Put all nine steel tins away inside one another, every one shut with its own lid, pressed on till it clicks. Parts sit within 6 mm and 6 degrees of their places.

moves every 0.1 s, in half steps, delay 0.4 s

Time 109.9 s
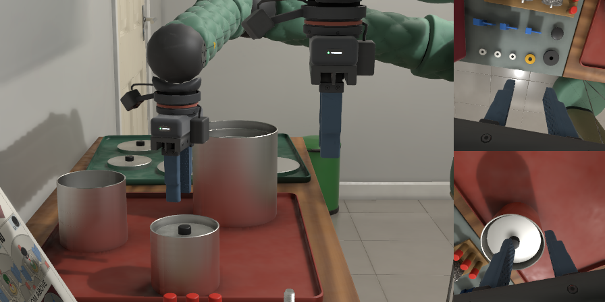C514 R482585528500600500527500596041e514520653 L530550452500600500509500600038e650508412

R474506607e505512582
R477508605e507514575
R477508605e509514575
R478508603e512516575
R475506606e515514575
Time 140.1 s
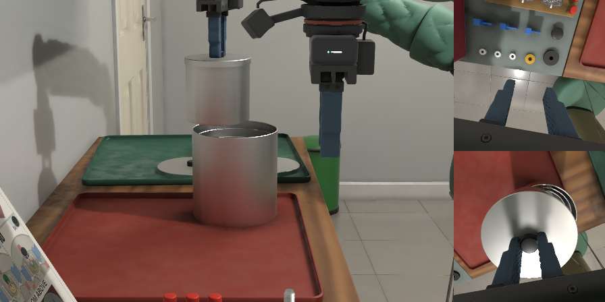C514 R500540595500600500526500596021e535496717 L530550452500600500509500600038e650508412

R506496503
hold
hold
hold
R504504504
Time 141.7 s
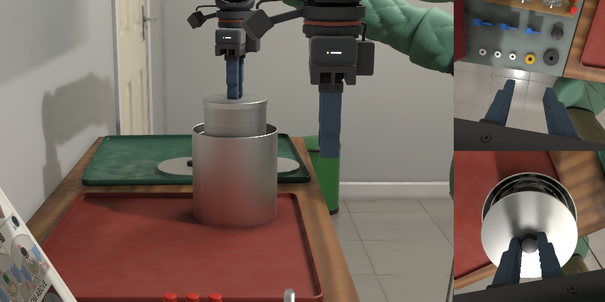C514 R506566598500600500526500596021e533508722 L530550452500600500509500600038e650508412

R501536501
R501528501500500500510
R501510501500500500507
hold
R503498503
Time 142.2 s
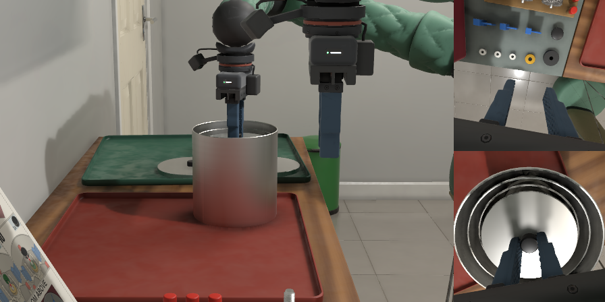C514 R506582598500600500526500596021e530516722 L530550452500600500509500600038e650508412

hold
hold
hold
R501472501
R501446501
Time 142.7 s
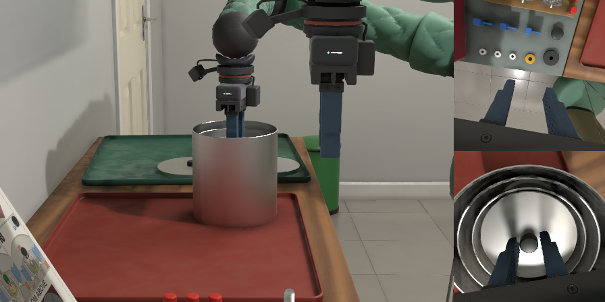C514 R506585599500600500526500596028e530517722 L530550452500600500509500600038e650508412

R501418501
R504402504e511454494
R506400517e518454504
R505416534500500500514e523468520
R505448562e529490544
R508482585e538508567
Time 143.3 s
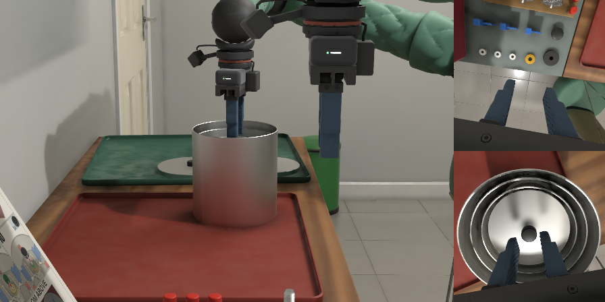C514 R506573598500600500526500596028e532510722 L530550452500600500509500600038e650508412

R509512600e543524578
R511528602e545534579
R511534605e549538581
R511534602e552538575
R511534605e558540575
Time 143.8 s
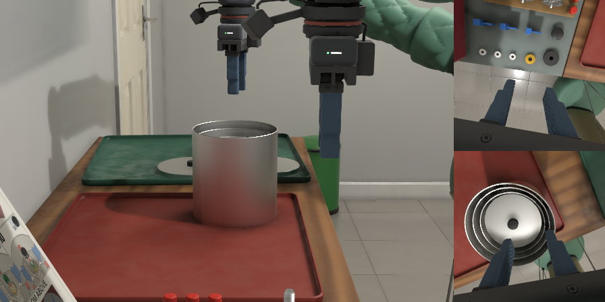C514 R507559613500600500526500596042e542507737 L530550452500600500509500600038e650508412

R511534608e563540575
R511532608e566536570
R511534605e569536567
R509534603
R511534605
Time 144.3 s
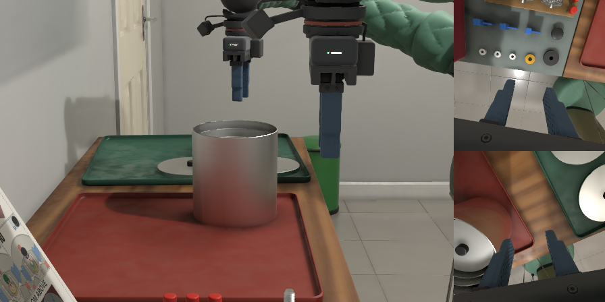C514 R510569643500600500526500596042e559517760 L530550452500600500509500600038e650508412

R511532605
R509534606e577532550
R511534605e579528546
R511532605e579534543
R511534605e576534537
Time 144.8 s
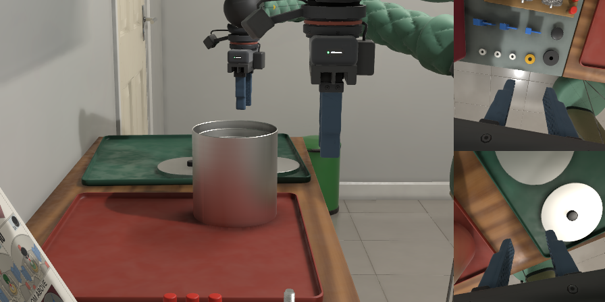C514 R512578668500600500526500596042e580528777 L530550452500600500509500600038e650508412

R509534606e579530534
R509534606e576528529
R511534605
R511534602
R509536603
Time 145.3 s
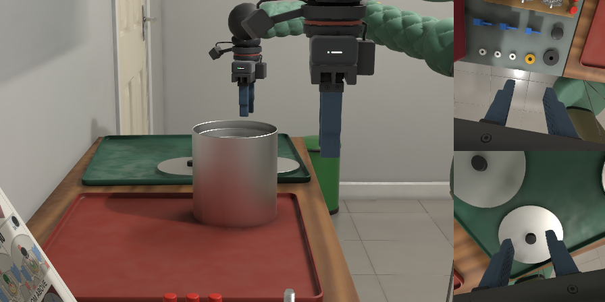C514 R514587696500600500526500596042e603536789 L530550452500600500509500600038e650508412

R509536603
R511538602
R509536595
R508536585
R507532567
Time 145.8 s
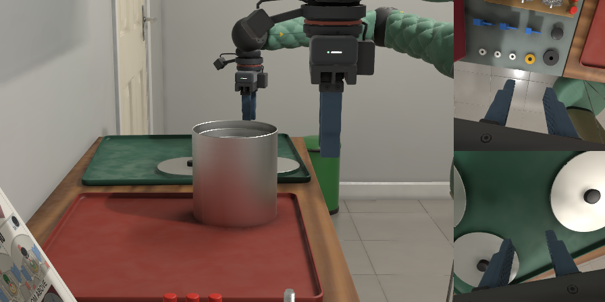C514 R516597724500600500526500596042e623543794 L530550452500600500509500600038e650508412

R505526542
R504514521
hold
hold
hold
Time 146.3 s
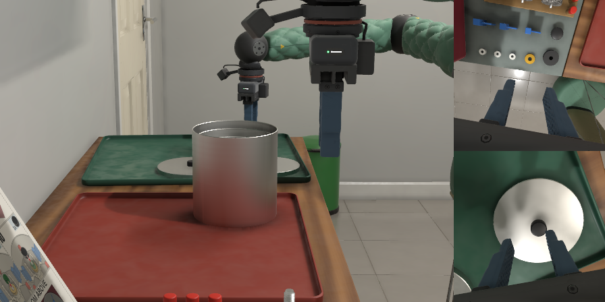C514 R518608746500600500526500596042e634547796 L530550452500600500509500600038e649508412

hold
hold
R501498499
R500498497
hold
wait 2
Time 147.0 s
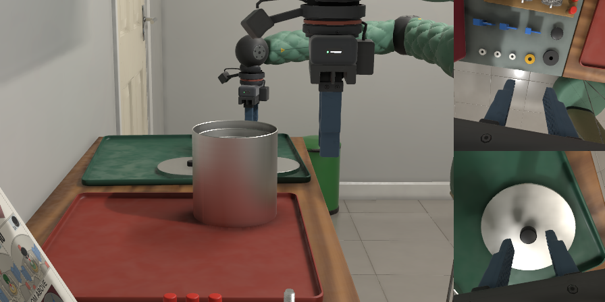C514 R519609747500600500526500596042e635548796 L530550452500600500509500600038e649508412

R503514500
R503528500e496498499
R501528501e493498499
R501516501e493498499
R503508500
hold
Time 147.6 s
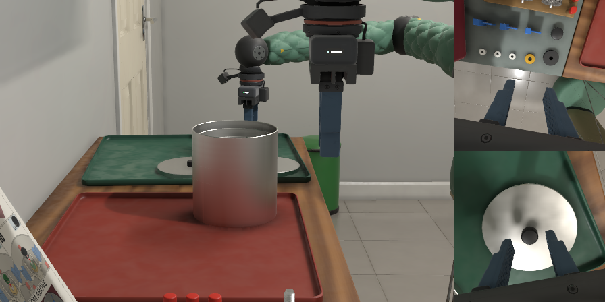C514 R519611747500600500526500596042e634548796 L530550452500600500509500600038e649508412

hold
R500498500500500500460
R500498500500500500460
R501498501500500500460
R503496500
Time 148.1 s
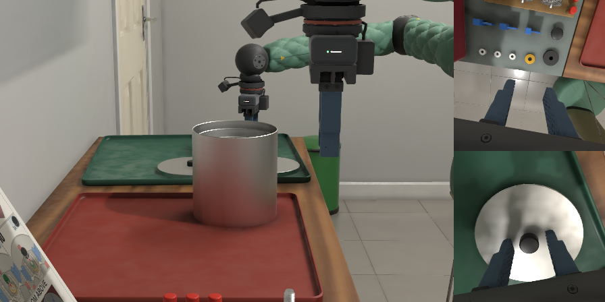C514 R519615747500600500526500596042e634547796 L530550452500600500509500600038e649508412

R503496500500500500477
hold
hold
hold
hold
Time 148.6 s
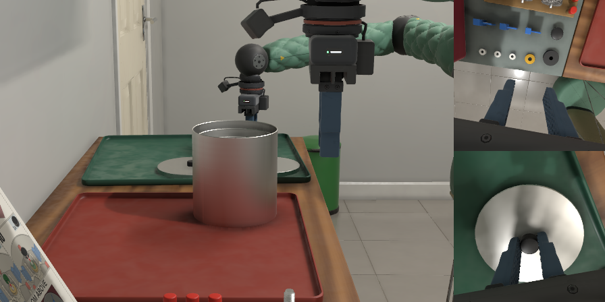C514 R519615747500600500526500596023e634547796 L530550452500600500509500600038e649508412

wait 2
R500476489
R499452473500500503500
R496438448
R496436425500500500500
R493436408
R495444404e435474488
R492448398e425468484
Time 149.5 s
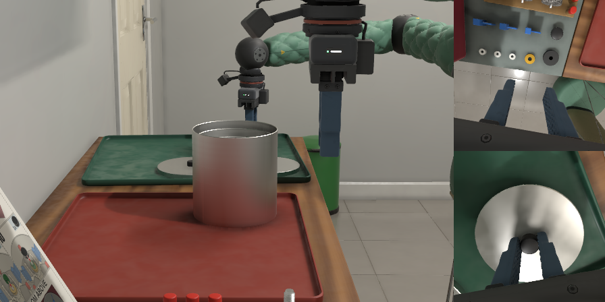C514 R518607741499600500527500596023e632546796 L530550452500600500509500600038e650508412

R494452400
R495456398
R495458395
R494458394e408470467
R494460397e413466466
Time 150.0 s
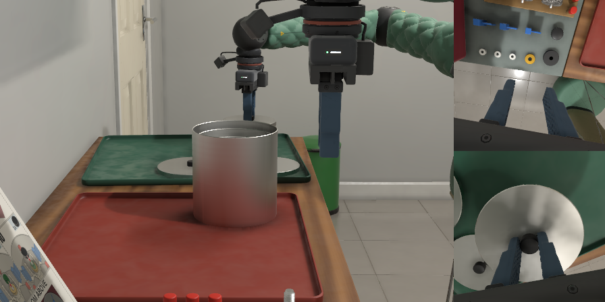C514 R516593715500600500527500596023e616540793 L530550452500600500509500600038e649508412

R494460394e408464458
R492462398e410466454
R494462397e410468451
R494462397e410468446
R494462394e408466439
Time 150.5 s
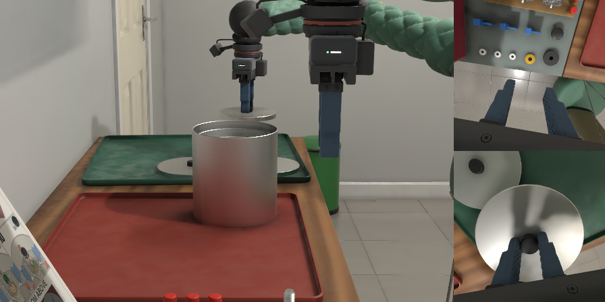C514 R513582687500600501527500596023e593531784 L530550452500600500509500600038e650508412

R494464397e413464434
R494464397e416462429
R494464397e418466426
R495466395e420468422
R492466392e421468417
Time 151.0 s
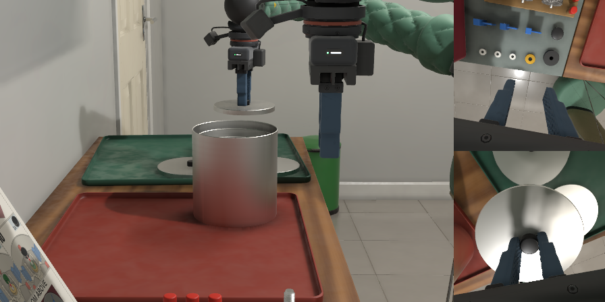C514 R511573658500600501526500596023e570522770 L530550452500600500509500600038e650508412

R492470395e426470410
R494474394e430474409
R495480392e431478405
R494486391e434482402
R494500400e440490405
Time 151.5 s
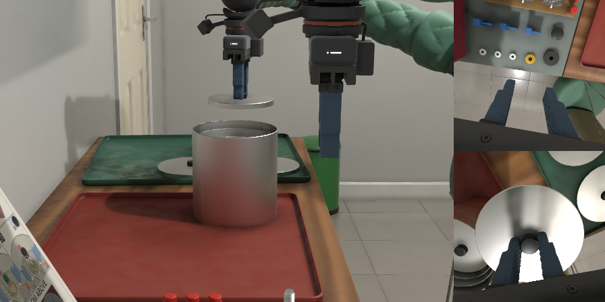C514 R508564627500600501526500596023e550512749 L530550452500600500509500600038e650508412

R496514411e447500415
R498528443e462512442
R500532472e476518467
R501522493
hold
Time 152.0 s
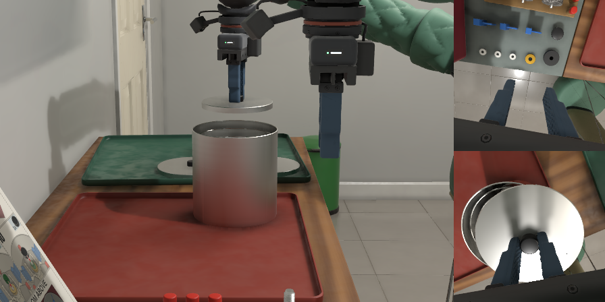C514 R506564600500600501527499596023e535507725 L530550451500600500509500600038e650508412

hold
R503496500
R501498499
R500510500501500499500
R501526501504500499500
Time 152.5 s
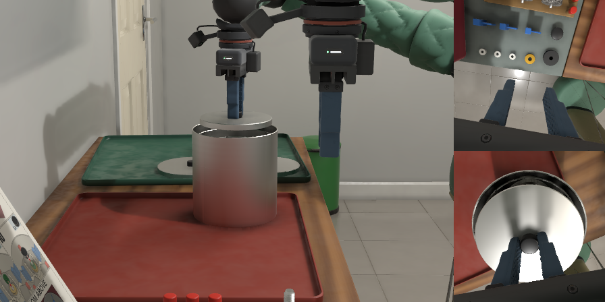C514 R506569598500600500526500596023e532509722 L530550452500600500509500600038e650508412

R501536501504500499500
R501536499503500500500
R501528501
R503520503
R503520503504500499500
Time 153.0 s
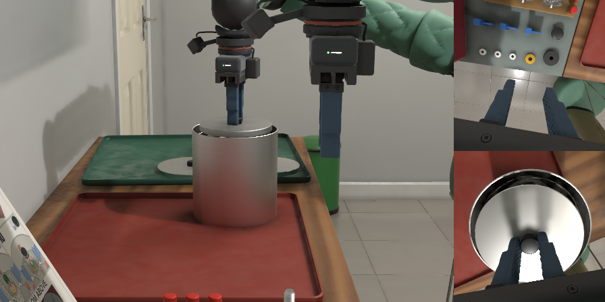C514 R506574598501600502526498596023e530511720 L530550452500600500509500600038e650508412

R504518504
hold
R506516506504500499500
R506518506
R506520506
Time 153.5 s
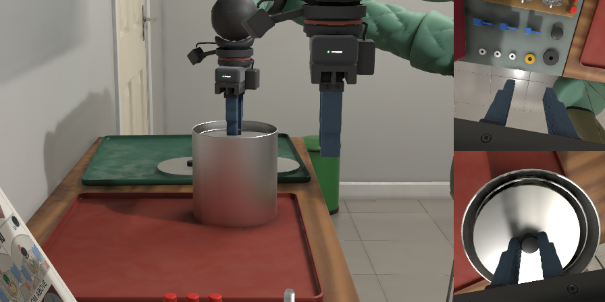C514 R505577598500600501527499596023e530513721 L530550452500600500509500600038e650508412

R506522506501500499500
R506526506499500501500
R506532506
R506542506501500499500e490516487
R506552506
R506562506
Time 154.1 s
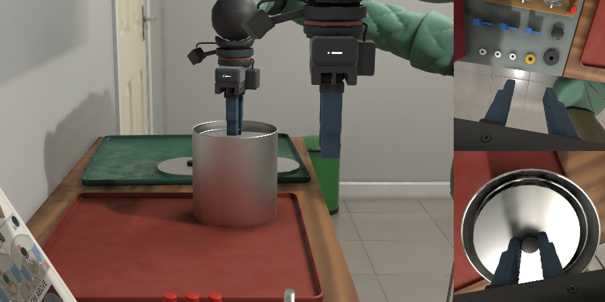C514 R505577598499600499527501596023e530514722 L530550452500600500509500600038e649508412

R506564506
R499500501500500500500 L499498501
hold
hold
hold
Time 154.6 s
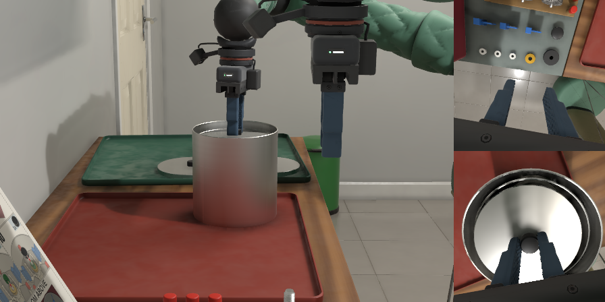C514 R506577598498600495527505596023e531515724 L531550452500600500509500600038e649508412

hold
R510492504
R510492504
R508486503503500497500
R508478503506500497500
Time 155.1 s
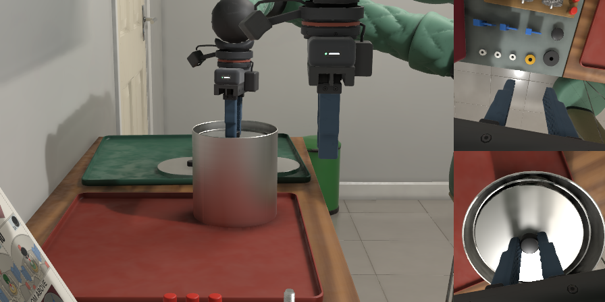C514 R505577598498600496527504596023e531515724 L531550452500600500509500600038e650508412

R506468503
R506458503e501478490
R503462503501500499500
R500472503
R501486501
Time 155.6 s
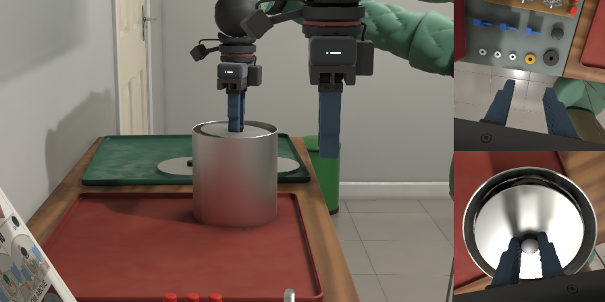C514 R506574598499600499527502596023e531512723 L530550451500600500509500600038e650508412

hold
hold
hold
hold
hold
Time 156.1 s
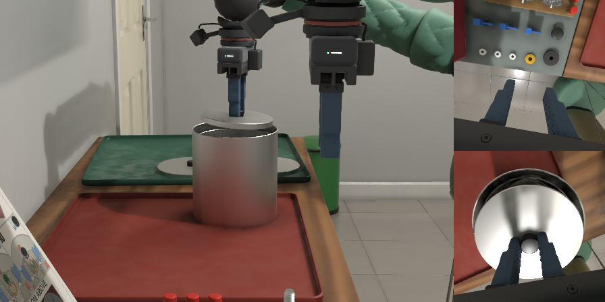C514 R506568598499600499527501596023e532509722 L530550452500600500509500600038e650508412

R501498504
hold
hold
R503498503
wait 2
R501512499500500492500
R500528497500500483500
R499540499503500486500
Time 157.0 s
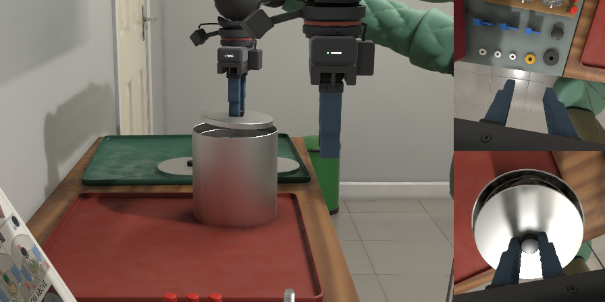C514 R507568599499600499527501596023e532509723 L530550452500600500509500600038e650508412

R499540501
R501528501
R504516501
R506506503500500500500
R504502504
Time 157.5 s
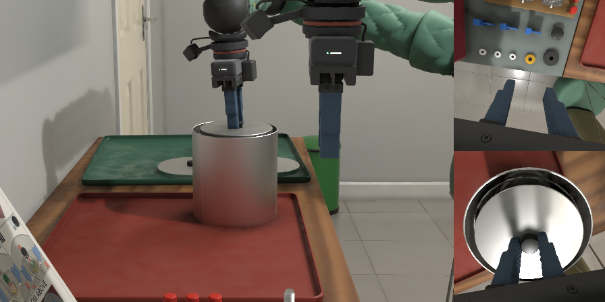C514 R506577598508600501527497596023e530515721 L530550452500600500509500600038e650508412

R503500506e497498491
R504500507
R504500507
R503502506
R501504504499500501500
